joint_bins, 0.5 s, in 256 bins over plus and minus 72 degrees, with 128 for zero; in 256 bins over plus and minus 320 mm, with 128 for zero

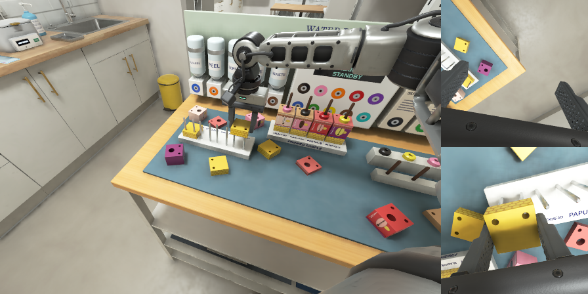R joints 99 44 -105 88 -84 82 -96, 498 -234 106, 0 0 -100, 65 76 0, 51. L joints 151 20 -107 85 145 -103 62, 335 68 440, 0 0 -100, 0 100 0, 110. Torso joints 420. Base. Head -20 45. Camera 116 -28 445, 67 -24 -71, -34 -94 0

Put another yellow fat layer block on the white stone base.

118 126 125 126 121 118 128 95 128 128 128 128 128 128 128 255 128 128 128 128 128 128
